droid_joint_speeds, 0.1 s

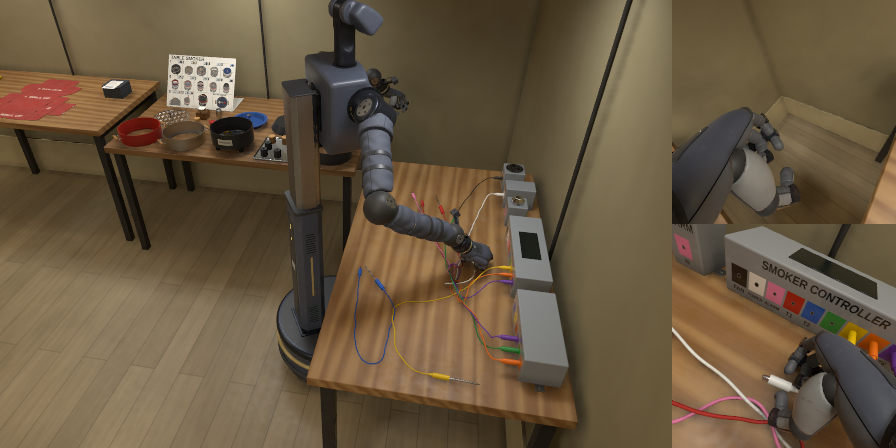R joints -44 60 7 101 44 -17 47, 358 -464 849, 14 32 -94, 92 -39 0, 12, tips 17 28 107, 17 66 108, 6 43 74, -10 40 66, -22 39 60. L joints -11 35 17 129 35 -78 42, 442 349 1024, 14 -31 -94, -91 -42 0, 12, tips 17 -27 107, 17 -66 108, 6 -44 74, -10 -40 66, -21 -39 60. Torso joints 830. Base. Camera -518 -1590 2032, 25 76 -60, 95 -32 -1

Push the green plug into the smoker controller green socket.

[0.06, 0.00, -0.05, -0.02, 0.00, -0.01, 0.00, 0.88, 0.000, 0.000, 0.000, 0.000, 0.000, 0.000, 0.000, 0.000, 0.000, 0.000, 0.000, 0.000, 0.000, 0.000, 0.000, 0.03, 0.00, -0.03, -0.02, -0.01, -0.01, 0.01, 0.87, 0.000, 0.000, 0.000, 0.000, 0.000, 0.000, 0.000, 0.000, 0.000, 0.000, 0.000, 0.000, 0.000, 0.000, 0.000, 0.000, 0.000, 0.000, 0.00]
